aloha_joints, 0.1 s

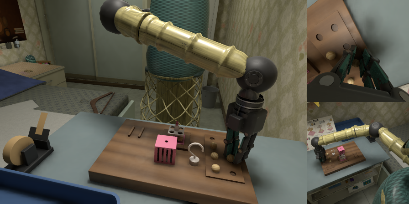R joints 94 -10 73 67 -79 -75 -65, 729 346 65, 0 0 -100, 64 77 0, 21. Torso joints 622. Camera 1222 244 417, -87 -27 -41, -30 95 2
[1.640, -0.178, 1.267, 1.168, -1.376, -1.308, -1.133, 0.18, 0.622]

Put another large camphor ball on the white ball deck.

[1.642, -0.178, 1.267, 1.167, -1.374, -1.309, -1.134, 0.15, 0.622]
